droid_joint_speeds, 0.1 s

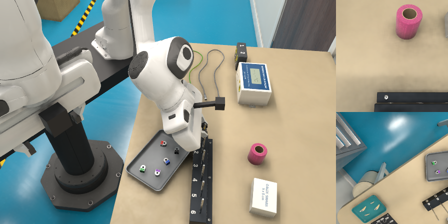R joints 12 0 5 108 0 72 16, 599 -203 345, 0 0 -100, 0 100 0, 80. L joints 15 28 9 113 -68 39 -67, 676 152 85, 50 37 -79, 59 -81 -1, 18. Camera 939 -289 725, -45 49 -75, 74 67 0

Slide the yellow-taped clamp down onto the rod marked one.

[0.00, 0.00, 0.00, 0.00, 0.00, 0.00, 0.00, 0.00, 0.04, 0.17, -0.06, -0.06, -0.14, -0.06, 0.17, 0.86]
